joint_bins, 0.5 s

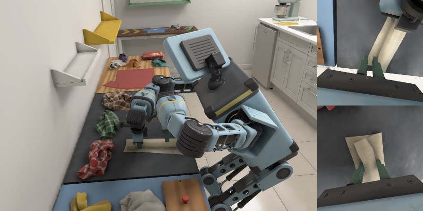R joints 135 -9 -100 64 97 -105 73, 533 33 829, -1 -37 -93, -5 -93 37, 36. L joints 152 39 -97 124 -67 81 -96, 401 116 906, 0 -9 -100, 0 -100 9, 14. Torso joints 265. Base. Camera 476 1108 1600, -4 -88 -46, -100 7 -4

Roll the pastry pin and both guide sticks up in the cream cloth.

128 128 128 128 128 128 127 115 128 128 128 128 128 128 128 33 128 128 128 128
